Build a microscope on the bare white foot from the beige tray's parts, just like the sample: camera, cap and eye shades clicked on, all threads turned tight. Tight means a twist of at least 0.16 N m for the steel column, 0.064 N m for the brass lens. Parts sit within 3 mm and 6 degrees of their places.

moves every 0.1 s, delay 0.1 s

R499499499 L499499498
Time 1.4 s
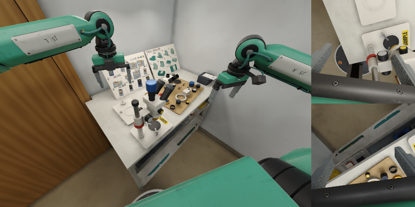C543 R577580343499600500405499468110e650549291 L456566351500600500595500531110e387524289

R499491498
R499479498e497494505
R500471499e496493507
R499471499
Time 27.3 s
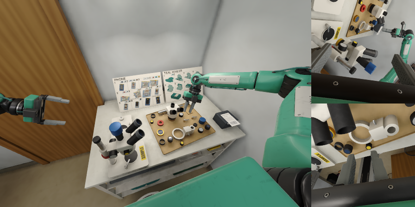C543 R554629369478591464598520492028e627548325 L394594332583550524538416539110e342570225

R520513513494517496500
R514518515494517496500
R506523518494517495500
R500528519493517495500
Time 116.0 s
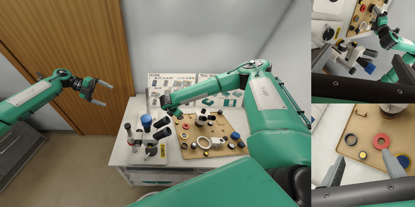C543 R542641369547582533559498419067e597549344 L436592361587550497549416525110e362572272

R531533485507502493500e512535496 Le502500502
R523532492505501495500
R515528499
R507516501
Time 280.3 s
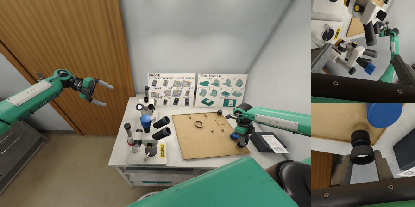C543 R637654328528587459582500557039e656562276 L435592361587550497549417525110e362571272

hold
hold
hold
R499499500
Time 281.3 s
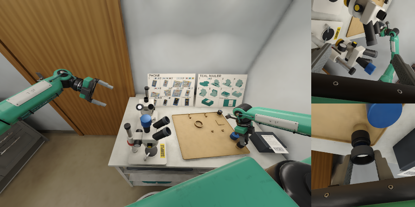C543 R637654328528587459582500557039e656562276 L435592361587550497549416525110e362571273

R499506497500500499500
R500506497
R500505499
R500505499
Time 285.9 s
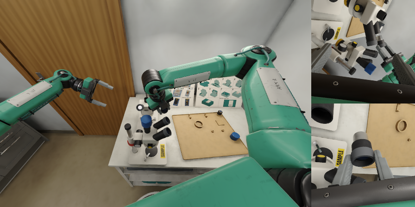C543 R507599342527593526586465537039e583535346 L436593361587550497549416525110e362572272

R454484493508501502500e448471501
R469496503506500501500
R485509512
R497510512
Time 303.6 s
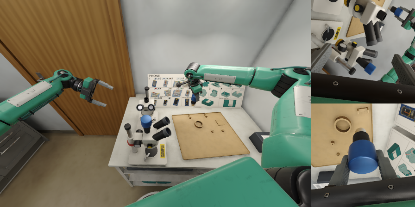C543 R566614387535593507484498599046e623549328 L436593361587550497549417525110e362572272

R451477492500499500500
R451477492500498500500e466486520
R451477491e464485519
R451477491501498501500e464486517
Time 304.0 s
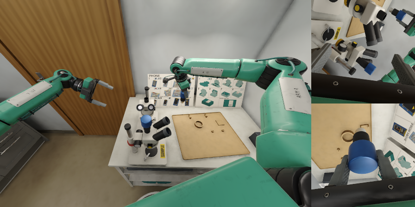C543 R545604384535593509481498598046e611544336 L436593361587550497549416525110e362572272

R451477491
R451476492500498500500
R451477492500498500500e455477512
R451477492e455476509
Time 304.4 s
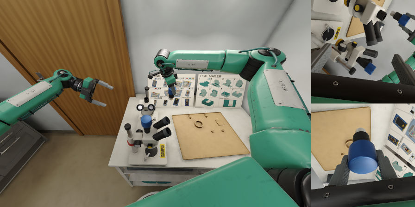C543 R525595381534593510479498598046e595538342 L436593361587550497549416525110e362572272

R452476491501499500500e455480507
R452477490501498500500e453476503
R452477491e452477501
R452479492500498500500e454485500
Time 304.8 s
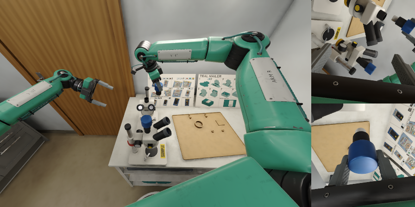C543 R501585377535593512477496597046e572525344 L436593360587550497549416525110e362572272

R455484492e454487498
R470501495e467490497
R486515498501499501500e482500500
R497514499
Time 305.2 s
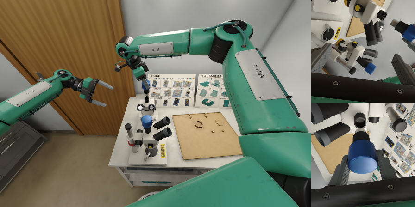C543 R488583375535593512475497597046e560521343 L436593361587550497549416525110e363572272

hold
hold
hold
hold
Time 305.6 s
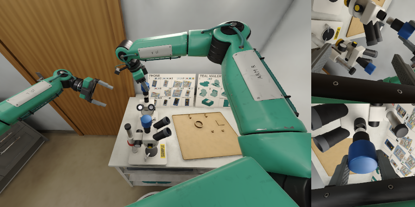C543 R487586374534593512475496597046e558521344 L436592360587550497549416525110e362571272

hold
R502499500
R503500500
hold
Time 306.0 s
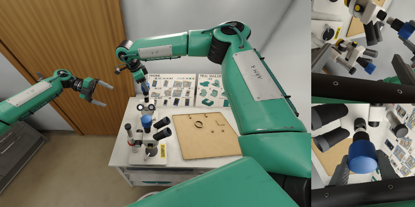C543 R487586375534593512475496597046e558522344 L436593360587550497549416525110e362571272

hold
hold
R501502498
R502505498
R502506499
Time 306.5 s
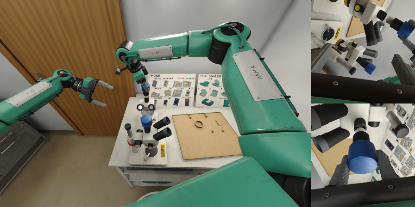C543 R488587375534593512475496597046e558522344 L436593360587550497549416525110e362571272

R501505499
R501505499
R501505499
hold
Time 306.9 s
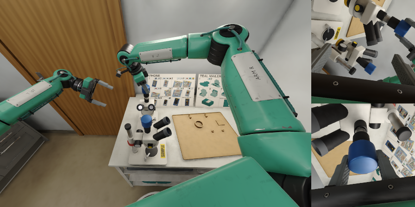C543 R488590375534593512475496597046e559523344 L436593360587550497549416525110e362571272

hold
hold
R501505499500500499500
R501511499
R501512499
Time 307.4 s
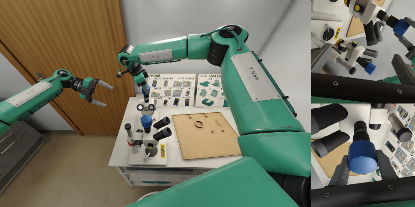C543 R488591375534593513475496597046e558524345 L436593360587550497549416525110e362571272

R501507499
R501503499
hold
hold
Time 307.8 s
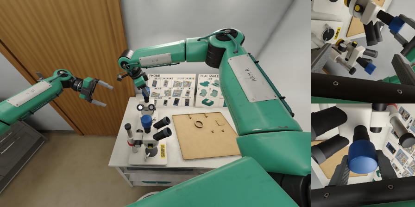C543 R488595375534593512475496597046e558526345 L436593360587550497549416525110e362571272

hold
R500501498500502500500
R499502498500503500500
R498503498500503500500
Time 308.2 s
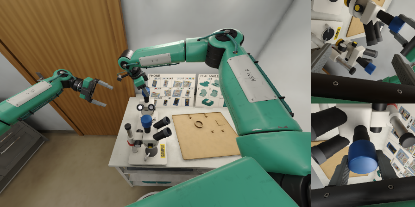C543 R487595375535593512477496597046e557526346 L436593361587550497549416525110e362572272

R497503499500503500500
R497503499500504500500
R498503499500504501500
R499503499
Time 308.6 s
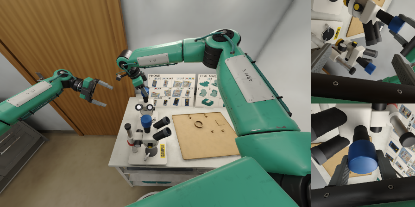C543 R486595375536593511481496598046e555527346 L436593361587550497549416525110e362572272

hold
R502501499500498500500
R503500499500496500500
R503500499
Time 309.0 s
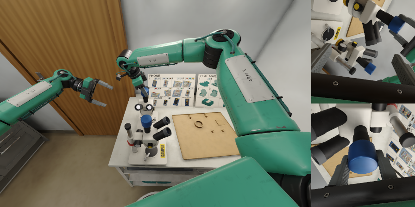C543 R486595375535593511481496598046e555527346 L436593361587550497549416525110e362572272

hold
hold
R501499499
hold
hold
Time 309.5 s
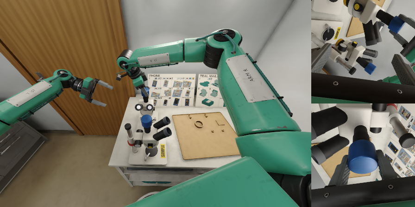C543 R486595375535593511479496598046e556526345 L436593361587550497549416525110e362571272

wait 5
R501499499500500500516
hold
hold
hold
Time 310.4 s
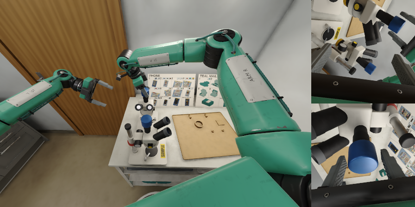C543 R486595375535593511479496598062e556526345 L436593360587550497549416525110e362571272

R501498499
R499492498
R497486497
R496484497
R496485497
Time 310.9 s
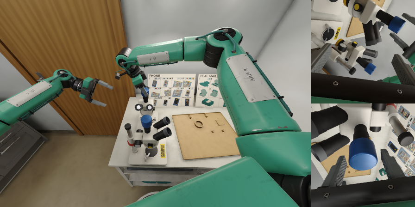C543 R486592374535593511479496598062e555525345 L436593360587550497549416525110e362571272

R498490498
hold
hold
R501498498
R500490495
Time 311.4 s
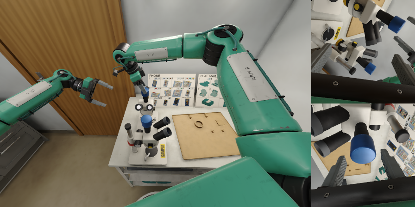C543 R484588374535593511479496598062e554524344 L436593361587550497549416525110e362571272

R500480489
R508477478
R518478468
R524480464e525483492
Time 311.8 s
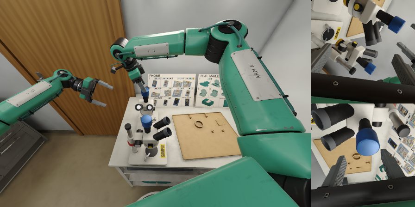C543 R486581367535593511479496598062e560518342 L436593360587550497549416525110e363571272

R525481464e523472485
R524481463e522473484
R523480463e523481487
R521484468e520489491
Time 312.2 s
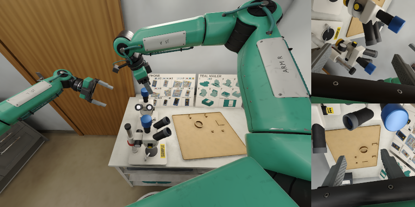C543 R495574354535593512479496598062e567509337 L436592361587550497549416525110e362571272

R517488476
R510493486
hold
hold
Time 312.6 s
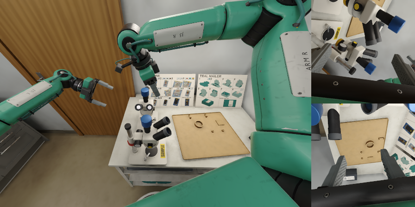C543 R502569344535593512479496598062e574506334 L436593361587550497549416525110e362572272

R500499499
hold
hold
hold
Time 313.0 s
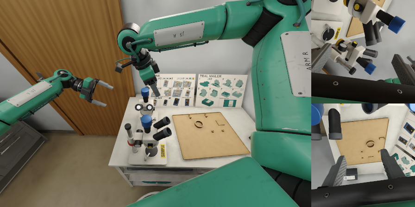C543 R502569344535593511479496598062e575505334 L436593361587550497549416525110e362572272

R501499499
hold
hold
hold
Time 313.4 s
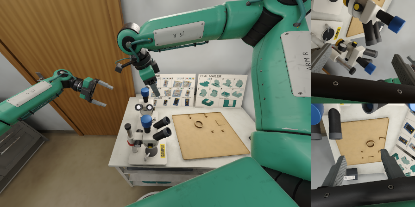C543 R502569344535593511479496598062e575505334 L436593361587550497549416525110e362572272

hold
hold
hold
hold
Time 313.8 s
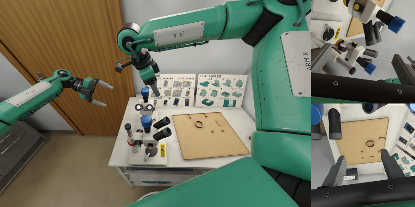C543 R502569344535593511479496598062e575505334 L436593361587550497549416525110e362572272

done
